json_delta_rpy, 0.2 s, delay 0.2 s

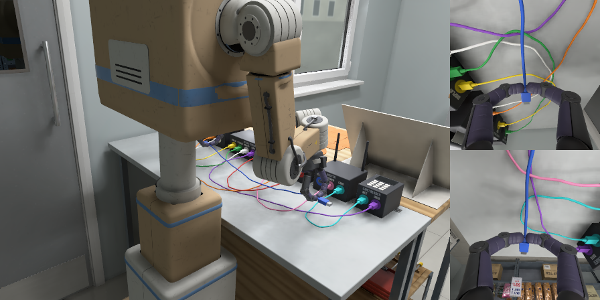R 326 -239 878, 0 -26 -96, 100 0 0, 2, tips 0 -10 130, 0 8 130. L 353 309 877, 3 26 -97, -99 10 0, 2, tips 0 10 130, 0 -8 130. Base. Camera -471 -732 1373, 61 70 -36, 76 -65 2

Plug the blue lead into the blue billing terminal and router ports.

{"right": {"position": {"x": 18.1, "y": 9.3, "z": 0.5}, "rotation": {"roll": -0.8, "pitch": 0.0, "yaw": 11.4}, "grip": 0.00}, "left": {"position": {"x": 12.3, "y": -20.2, "z": -0.1}, "rotation": {"roll": 0.7, "pitch": 0.3, "yaw": -10.5}, "grip": 0.00}}
